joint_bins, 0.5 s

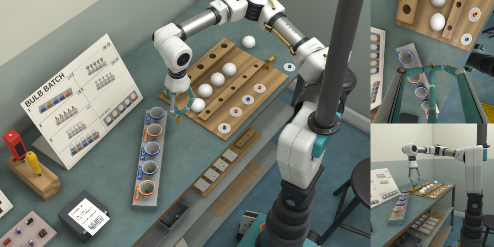R joints 106 24 -95 96 -80 89 87, 486 12 139, 0 -1 -100, -96 28 0, 2, tips 0 -7 199, 6 4 200, -7 4 200. Torso joints 296. Base. Camera -160 900 1488, 35 -50 -79, -82 -57 0

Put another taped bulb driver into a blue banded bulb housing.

128 74 131 77 133 130 105 0 128 128 128 128 128 128 128 128 128 128 128 128 128
